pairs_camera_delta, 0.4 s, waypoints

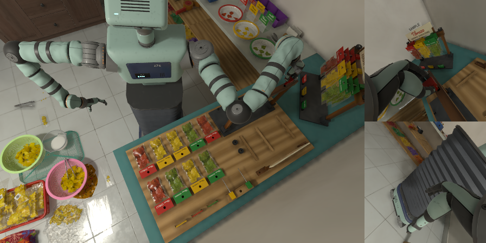R -540 -94 1153, -4 42 91, 82 -50 27, 81, tips 13 -10 103, 18 89 104, 3 90 105. L 484 -195 809, 5 57 82, -89 39 -22, 19, tips 14 -23 104, 18 -55 105, 4 -54 105. Base. Camera 1749, 4 -41 -91

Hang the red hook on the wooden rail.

R: position x=+0 y=+0 z=+0 | L: position x=+0 y=+7 z=+15 rotation rx=+0.0 ry=+0.8 rz=+0.6 grip=-15 thumb thumb_x=+1 thumb_y=-5 thumb_z=-1 index index_x=+0 index_y=+3 index_z=-1 middle middle_x=-1 middle_y=+2 middle_z=-1 | base forward=+0 left=+0 turn_left=+0.0
